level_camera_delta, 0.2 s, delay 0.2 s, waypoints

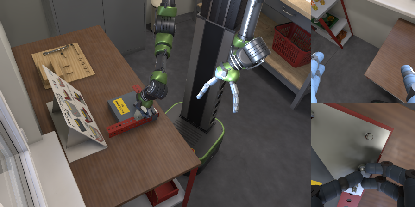R -7 1165 967, 1 100 -2, 82 -2 -57, 0, tips 0 -9 128, 12 12 131, -12 3 127. L 271 817 752, -27 77 -59, -85 11 52, 126, tips 0 75 145, 12 -74 147, -12 -74 147. Base. Camera 1229, 3 74 67, 100 -4 0

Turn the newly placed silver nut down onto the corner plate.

R496500506502620500500t500503498i500496498m500500500 L499500500 B500500500
